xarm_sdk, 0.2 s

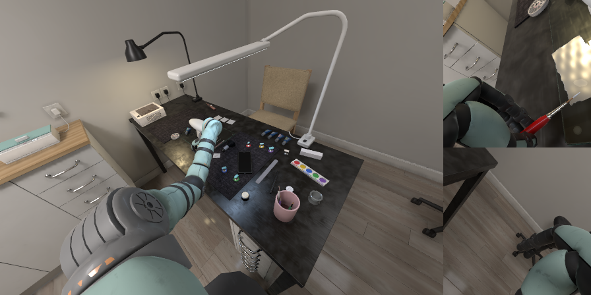R 446 -230 138, 0 0 -100, 100 0 0, 81, tips 13 -10 103, 18 89 104, 3 90 105. L 418 611 39, -5 -1 -100, 55 -84 -2, 5, tips 13 -29 105, 21 -45 106, 6 -48 106. Base. Head 46 35. Camera 143 64 586, 46 59 -66, 71 -69 -12
right.set_servo_cartesian([446.4, -229.9, 137.6, -179.9, 0.0, 90.0])
right.set_gripper_position(850)
right.move_thumb(12.6, -10.3, 103.3)
right.move_index(17.8, 89.0, 104.3)
right.move_middle(3.4, 89.6, 105.3)
left.set_servo_cartesian([418.5, 611.3, 39.4, -178.9, 2.5, 33.3])
left.set_gripper_position(50)
left.move_thumb(13.1, -29.4, 104.7)
left.move_index(20.5, -45.4, 105.8)
left.move_middle(5.7, -47.9, 105.6)
base.move(0.0, 0.0, 0.0)
head.move(46.0, 35.2)

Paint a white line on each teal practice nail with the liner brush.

right.set_servo_cartesian([446.5, -229.8, 137.6, -179.9, 0.1, 90.0])
left.set_servo_cartesian([416.9, 614.2, 23.6, -179.6, 1.3, 34.8])
left.set_gripper_position(0)
left.move_thumb(15.5, -39.4, 101.7)
left.move_index(18.6, -38.7, 103.6)
left.move_middle(5.4, -45.0, 104.4)
base.move(0.0, 0.1, 0.0)
